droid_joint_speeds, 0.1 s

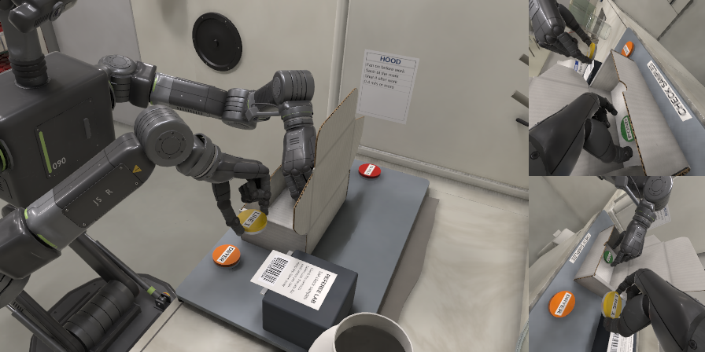R joints 99 28 -64 85 83 -74 -28, 599 -55 1045, 39 -9 -91, 23 97 0, 30, tips 15 15 125, 15 75 125, 6 45 63, -10 43 56, -22 41 51. L joints 78 27 -40 83 71 -83 -46, 629 129 975, 40 7 -91, -19 98 -1, 44, tips 15 -6 124, 15 -86 125, 6 -43 74, -10 -40 65, -21 -38 59. Torso joints 204. Base. Camera 879 -538 1542, -38 71 -59, 89 46 -1

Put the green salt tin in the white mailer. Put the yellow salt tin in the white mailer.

[0.15, -0.56, -0.15, -0.49, -0.13, 0.10, 0.10, 0.84, 0.000, 0.000, 0.000, 0.000, 0.000, 0.000, 0.000, 0.000, 0.000, 0.000, 0.000, 0.000, 0.000, 0.000, 0.000, 0.36, 0.05, 0.08, -0.08, 0.05, -0.27, 0.16, 0.56, 0.000, 0.000, 0.000, 0.000, 0.000, 0.000, 0.000, 0.000, 0.000, 0.000, 0.000, 0.000, 0.000, 0.000, 0.000, -0.007, 0.000, 0.000, 0.00]
